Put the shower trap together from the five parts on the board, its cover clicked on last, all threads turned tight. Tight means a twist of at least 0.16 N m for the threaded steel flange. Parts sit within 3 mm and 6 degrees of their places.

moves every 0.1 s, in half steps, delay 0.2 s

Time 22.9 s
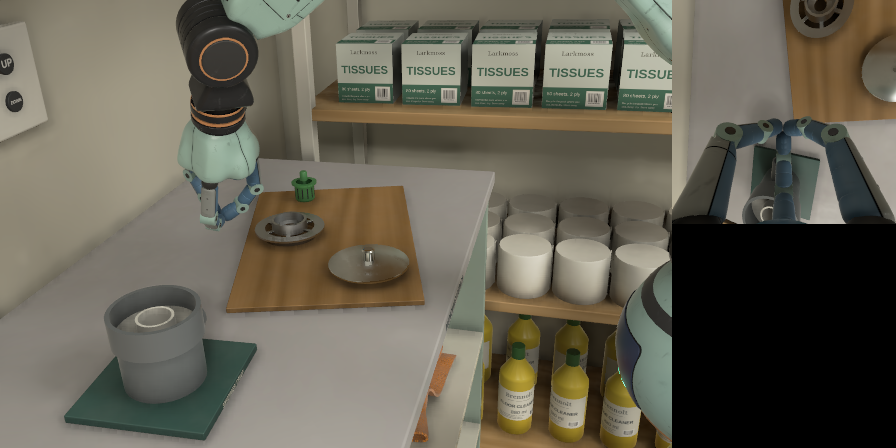C525 R457589463483591539573538443008t500487644i510505644m490506644e540487435

R530508598511520521500
R530508600509520520500
R530510598506518519500
R530508598504520518500
R530508598502522514500
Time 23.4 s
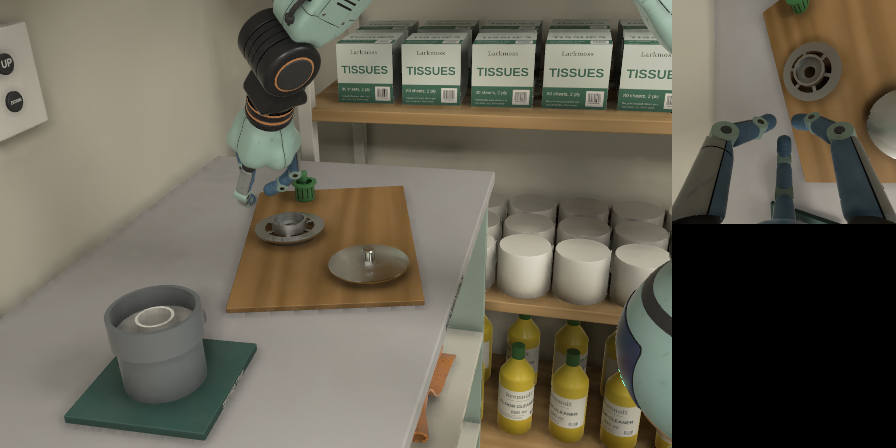C525 R465592490475582551553556436021t500481647i516509646m484510646e545484443

R530508598502522510500
R528508599501524508500
R529508597501524506500
R527508593502524506500
R524512585502522506500
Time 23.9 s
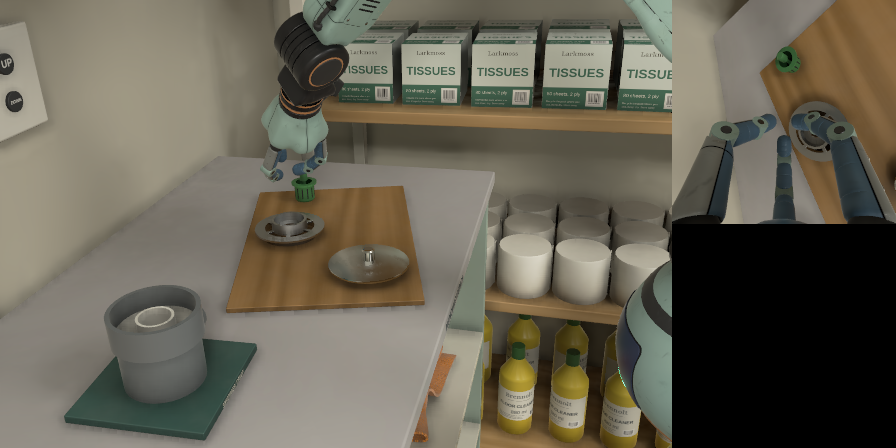C525 R474594518477579557532562428021t500481647i516509646m484510646e546486454

R520516570502516504500
R513520545503510501500
R506518524502506499500
R501514508
R501508502
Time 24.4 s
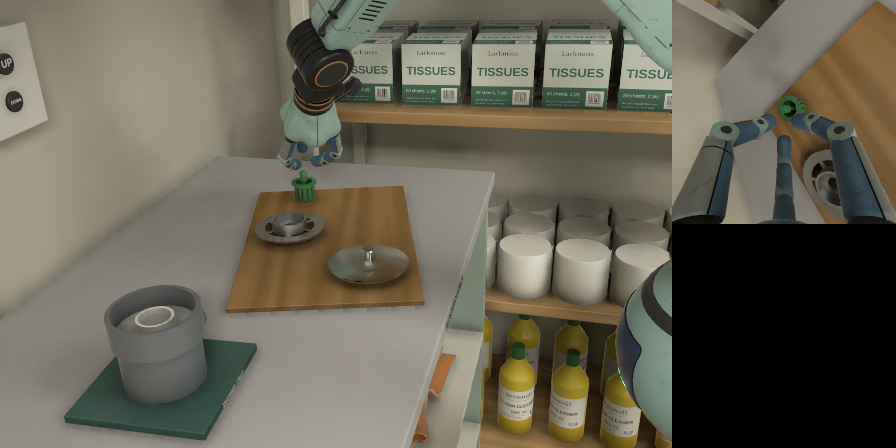C525 R480598536484577561519563425021t500481647i516509646m484510646e544491463

hold
R500502500
hold
hold
R496510511
R493520518
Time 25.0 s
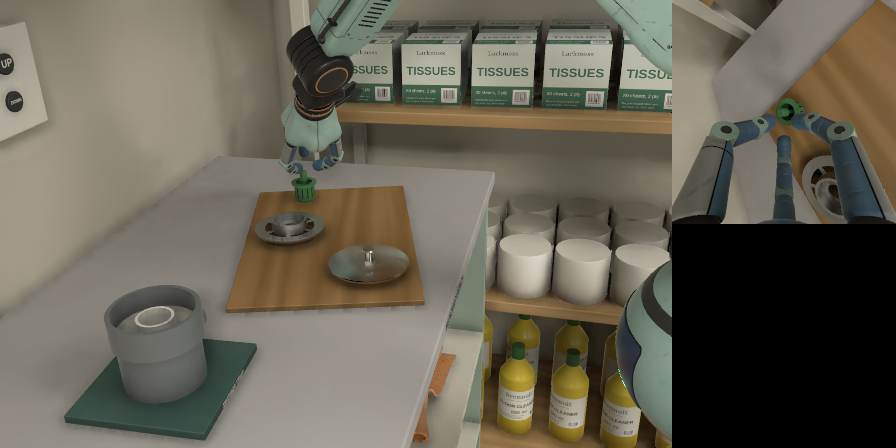C525 R480600537485577562519563425021t500481647i516509646m484510646e543492464

R492526521
R492526523t500501500
R495524519t500504498i495498498m504497498
R496520515500500500500t500505500i496498500m503498500
R497512508m503498500
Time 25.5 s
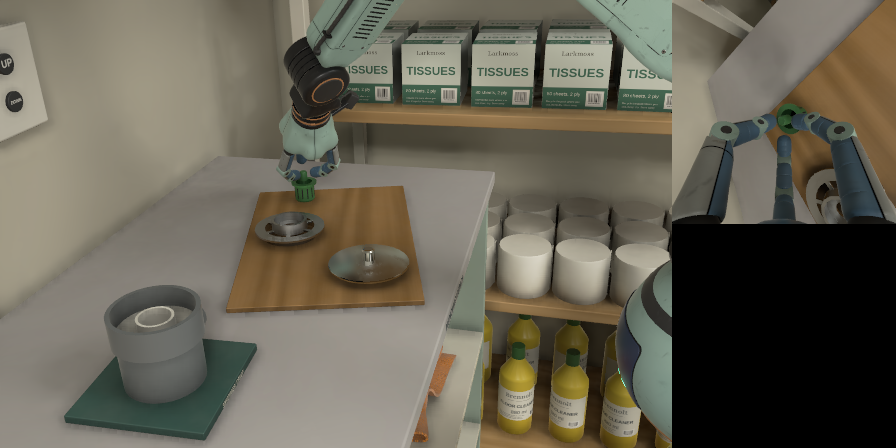C525 R478605541485577561519563425021t500481647i516509646m484510646e541497467

R501506502t500503501i498499501m502499501
R500504500t500505500i497498500m503498500
Rt500500499i496498500m504498500
R500502500t500503499i497499499m502499499
Rt500508496i491496495m508496495
